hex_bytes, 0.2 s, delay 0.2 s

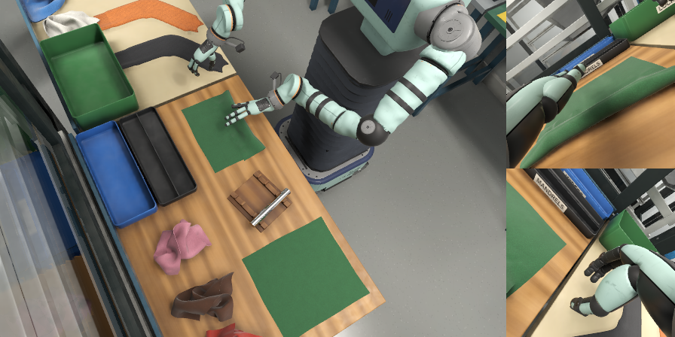R -76 1052 819, 0 100 0, -87 -1 -49, 36, tips 12 15 104, 18 64 105, 3 64 105. L 62 1123 687, -43 90 2, 75 35 55, 24, tips 47 -88 62, 22 -120 81, 4 -129 86. Base. Camera 1938, 8 91 40, 100 -8 0

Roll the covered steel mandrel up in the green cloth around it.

7947E97D58008008008F080080080080080080080080080080488E88982181C80CB29800800800800800800800800800800800800
